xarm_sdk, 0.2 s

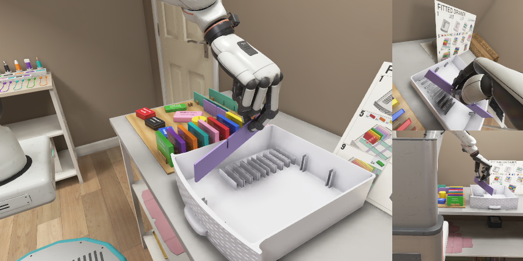R 642 -321 158, -1 5 -100, 36 -93 -5, 0, tips 22 56 177, 33 76 178, 10 75 178, -14 60 79, -31 59 72. Base. Camera 291 -730 406, 40 80 -45, 88 -47 -5
arm.set_servo_cartesian([642.1, -320.6, 158.3, -177.3, -0.5, 21.0])
arm.set_gripper_position(0)
arm.move_thumb(21.9, 56.1, 176.5)
arm.move_index(33.1, 75.8, 177.6)
arm.move_middle(9.7, 75.3, 178.4)
arm.move_ring(-14.1, 60.2, 79.4)
arm.move_little(-30.9, 59.4, 72.0)
base.move(0.0, 0.0, 0.0)

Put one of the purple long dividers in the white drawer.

arm.set_servo_cartesian([651.3, -388.6, 157.1, -178.4, -0.3, 10.5])
arm.move_thumb(23.6, 77.7, 168.4)
arm.move_index(31.6, 65.8, 173.9)
arm.move_middle(7.6, 63.8, 173.1)
arm.move_ring(-14.3, 60.6, 79.0)
arm.move_little(-30.3, 59.3, 72.0)
base.move(-0.1, 0.0, 0.0)
